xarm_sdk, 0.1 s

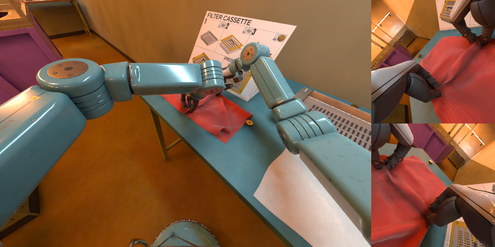R 698 -141 17, 1 1 -100, 67 74 1, 0, tips 14 32 125, 22 46 124, 5 49 125. L 588 -18 16, 1 0 -100, -84 -54 -1, 2, tips 14 -34 125, 21 -50 125, 3 -51 125. Base. Head 0 50. Camera 196 0 379, 64 0 -76, 0 -100 0
right.set_servo_cartesian([697.8, -140.9, 16.7, 179.2, 0.1, 137.8])
right.set_gripper_position(1)
right.move_thumb(14.1, 32.4, 124.8)
right.move_index(21.7, 45.5, 124.0)
right.move_middle(4.9, 49.3, 124.6)
left.set_servo_cartesian([587.5, -18.4, 16.2, -179.3, -0.4, -57.3])
left.set_gripper_position(14)
left.move_thumb(14.0, -33.9, 124.7)
left.move_index(20.8, -50.2, 125.2)
left.move_middle(3.3, -50.8, 125.2)
base.move(0.0, 0.0, 0.0)
head.move(0.0, 49.9)

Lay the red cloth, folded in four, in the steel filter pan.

right.set_servo_cartesian([697.9, -141.9, 13.8, 179.4, 0.0, 137.8])
right.set_gripper_position(0)
right.move_thumb(17.3, 54.8, 117.2)
right.move_index(19.2, 34.6, 119.0)
right.move_middle(5.0, 44.8, 122.5)
left.set_servo_cartesian([587.5, -17.9, 14.3, -179.3, -0.2, -57.3])
left.set_gripper_position(3)
left.move_thumb(17.6, -55.6, 116.9)
left.move_index(19.7, -38.5, 119.9)
left.move_middle(4.1, -44.3, 121.7)
head.move(-0.1, 49.9)
